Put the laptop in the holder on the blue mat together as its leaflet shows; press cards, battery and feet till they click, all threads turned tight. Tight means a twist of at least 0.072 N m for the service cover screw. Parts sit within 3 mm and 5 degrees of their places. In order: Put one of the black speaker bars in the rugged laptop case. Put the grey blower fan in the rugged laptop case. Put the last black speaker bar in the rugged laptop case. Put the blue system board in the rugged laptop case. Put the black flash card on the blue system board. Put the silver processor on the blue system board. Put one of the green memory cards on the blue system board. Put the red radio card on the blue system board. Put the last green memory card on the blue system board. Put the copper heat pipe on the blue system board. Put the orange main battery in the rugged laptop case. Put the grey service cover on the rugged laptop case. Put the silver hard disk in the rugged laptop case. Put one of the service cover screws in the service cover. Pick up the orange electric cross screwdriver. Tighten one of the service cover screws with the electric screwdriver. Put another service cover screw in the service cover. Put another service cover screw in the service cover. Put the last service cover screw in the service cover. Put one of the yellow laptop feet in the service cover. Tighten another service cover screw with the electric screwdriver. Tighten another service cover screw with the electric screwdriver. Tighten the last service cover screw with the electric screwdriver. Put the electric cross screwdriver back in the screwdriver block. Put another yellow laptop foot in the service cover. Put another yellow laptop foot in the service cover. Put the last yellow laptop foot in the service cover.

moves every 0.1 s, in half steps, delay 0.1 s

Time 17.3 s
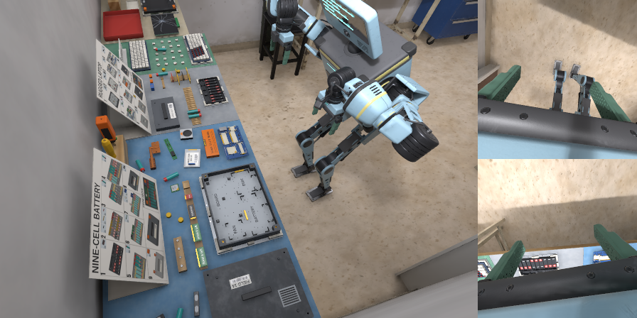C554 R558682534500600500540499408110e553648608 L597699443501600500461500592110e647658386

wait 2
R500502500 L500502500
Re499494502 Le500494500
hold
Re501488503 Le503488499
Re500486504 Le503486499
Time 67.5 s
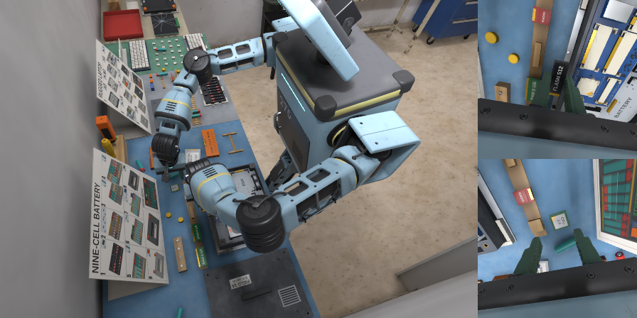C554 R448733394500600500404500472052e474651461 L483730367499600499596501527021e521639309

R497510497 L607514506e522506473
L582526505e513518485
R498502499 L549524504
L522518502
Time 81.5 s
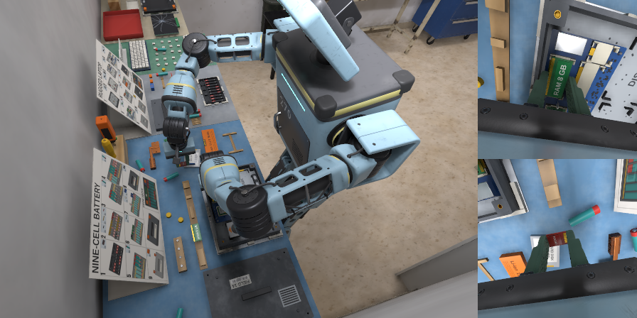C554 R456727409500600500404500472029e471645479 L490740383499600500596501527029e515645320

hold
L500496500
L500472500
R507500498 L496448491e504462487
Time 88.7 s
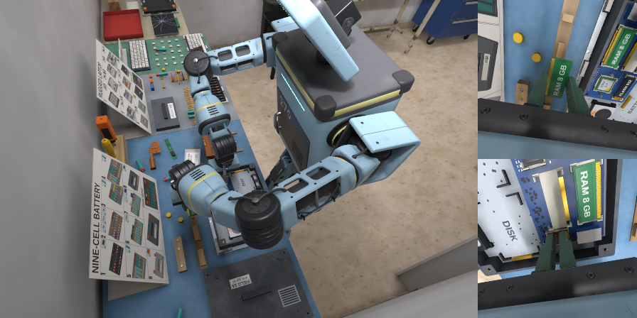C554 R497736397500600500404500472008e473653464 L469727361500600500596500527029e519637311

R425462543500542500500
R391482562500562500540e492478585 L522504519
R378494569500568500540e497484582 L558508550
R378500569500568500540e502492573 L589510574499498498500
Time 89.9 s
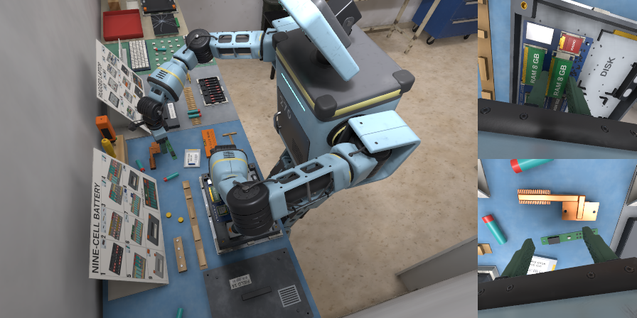C554 R427731437500600500455500589077e473649493 L500735386500600500596501528029e515640319

R455532525499526502500
R484520506501508502500
R497510497
hold
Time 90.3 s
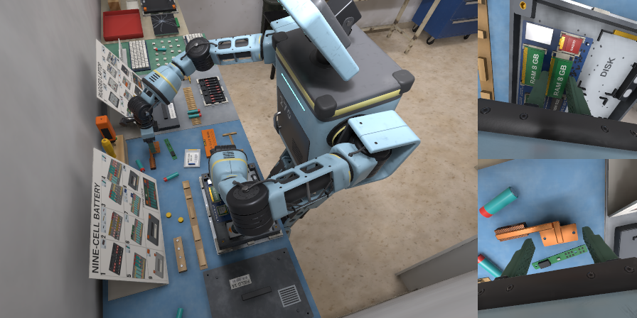C554 R418737442500600500472500596077e473654488 L500735386500600500596500528029e515641320

hold
hold
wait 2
L502502501
hold
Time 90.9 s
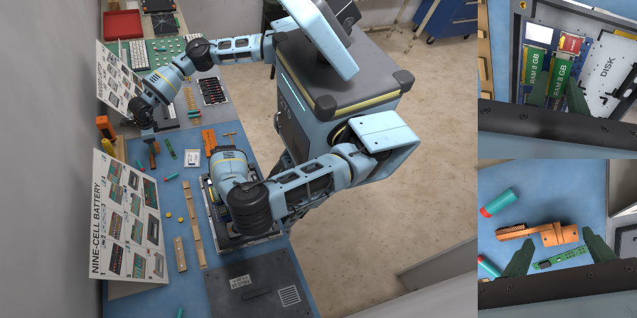C554 R418737442500600500472500596077e473654487 L500735386500600500596500528029e515641319

hold
hold
R503510503500500500460 L500512500501502498500
R503518505501502498460 L500522500
R503524503501502498460 L502520501502502499500
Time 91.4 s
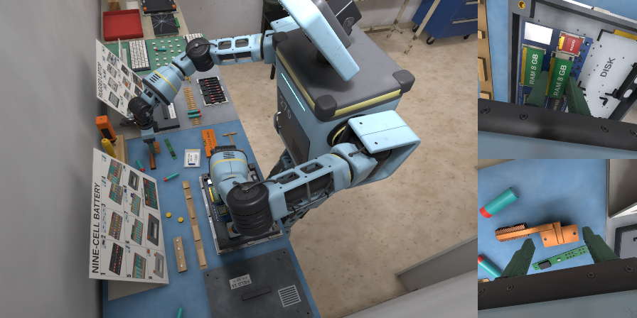C554 R418738442499600500472500596075e474654487 L500736386500600500596500528029e515641320

R502522501500500500468 L499512502
R502516501 L498510499
R500510500 L500510500
L500508500
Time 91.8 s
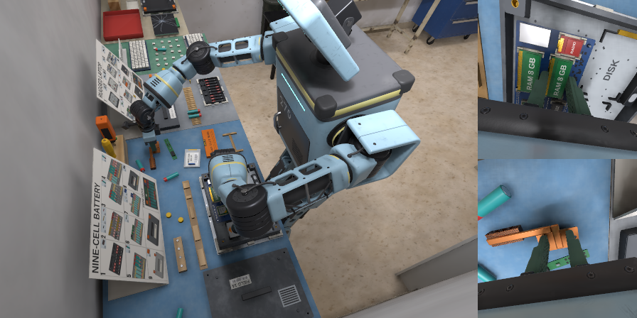C554 R418742443500600500472500596028e474657486 L500739386501600501596499527029e515644320

L500512500
hold
R498500499500500500472
R498500499
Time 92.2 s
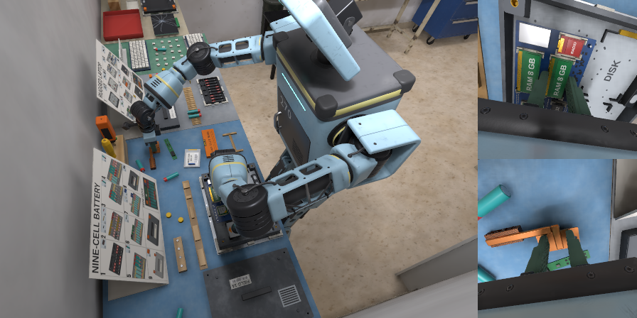C554 R418743443500600500472500596028e474657486 L500740386501600501596499527029e515644320

hold
hold
hold
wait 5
R498492499
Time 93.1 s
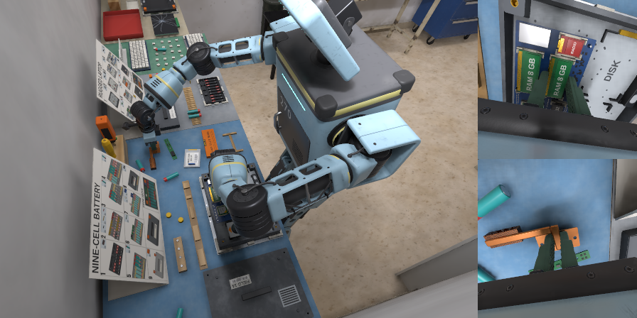C554 R418743443500600500472500596011e474657486 L500740386501600501596499527029e515644320

R500478500
R500474500
R498486499
L500510500500500500500
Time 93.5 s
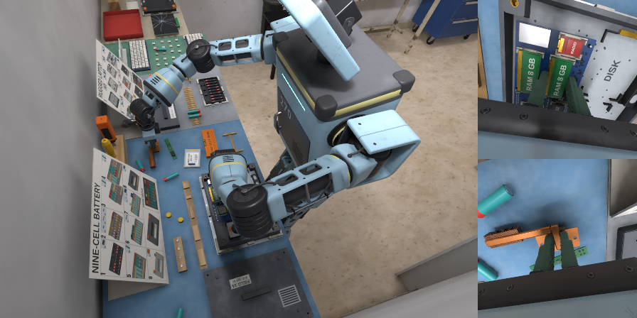C554 R418739443500600501472499596011e474655487 L500740386501600501596499527029e515644320

hold
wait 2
L500506500
L500504500500500500510
L500502500500500500505
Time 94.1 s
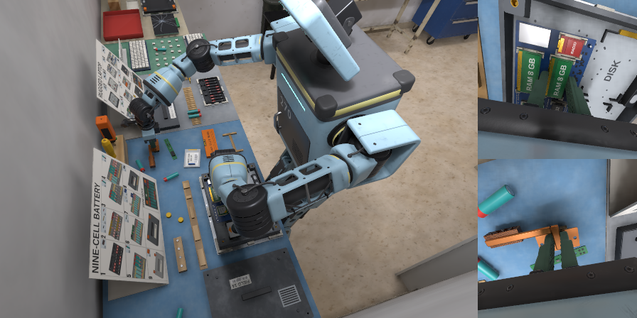C554 R418739443500600500472500596011e474655487 L500740386500600501596499527029e515644320

R503492497 L498498499
R521460479498500499500 L500472500
R543432458 L495446494500498500500
R568438430 L462438472500486500500e509454477
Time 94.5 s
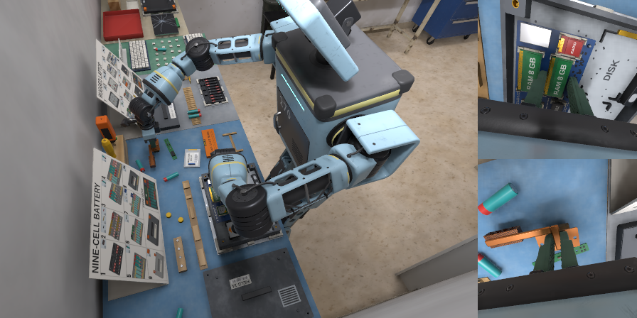C554 R420735441500600500472500596011e473653489 L500737386501600501596499527034e515643319

R588464411 L428444448501474498500e515460469
R597486401 L405452433501468498500e517474470
R597494401e493490452 L398458429500466500500e515482477
R599500402e494496440 L398466427500466500500e508490486
